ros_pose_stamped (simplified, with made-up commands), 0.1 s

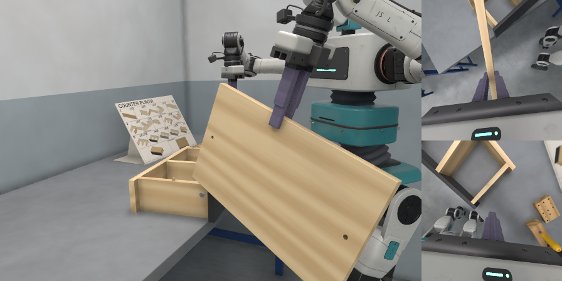R 360 -291 247, 0 0 -100, 0 -100 0, 0. L 507 357 304, 23 -21 -95, -91 -39 -13, 18. Base. Camera 846 972 420, -29 -93 -21, -95 30 -3
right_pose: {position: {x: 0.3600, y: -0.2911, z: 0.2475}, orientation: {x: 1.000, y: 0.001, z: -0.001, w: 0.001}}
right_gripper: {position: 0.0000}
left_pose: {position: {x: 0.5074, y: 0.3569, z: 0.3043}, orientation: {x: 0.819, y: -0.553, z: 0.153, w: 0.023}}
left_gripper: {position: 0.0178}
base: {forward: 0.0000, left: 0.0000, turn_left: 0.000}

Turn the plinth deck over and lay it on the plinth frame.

right_pose: {position: {x: 0.3590, y: -0.2912, z: 0.2480}, orientation: {x: 1.000, y: 0.001, z: 0.000, w: 0.001}}
right_gripper: {position: 0.0002}
left_pose: {position: {x: 0.5016, y: 0.3551, z: 0.3123}, orientation: {x: 0.857, y: -0.491, z: 0.156, w: 0.037}}
left_gripper: {position: 0.0000}
base: {forward: 0.0001, left: 0.0000, turn_left: 0.000}
